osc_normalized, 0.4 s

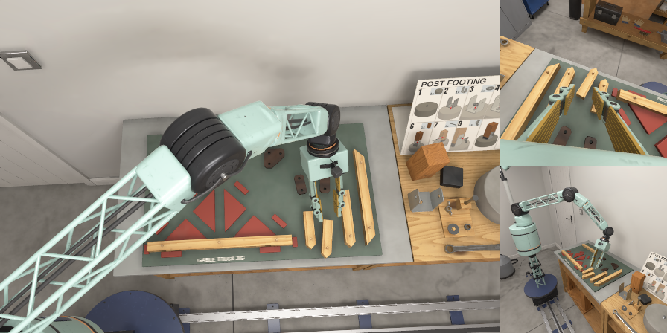R 416 -826 115, -58 -11 -81, -22 98 2, 48. Base. Camera 131 -610 1408, 33 2 -94, -6 -100 -4

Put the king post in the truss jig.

[0.057, -0.309, -0.053, -0.002, -0.003, -0.260, 0.46, 0.000, 0.000, 0.000]
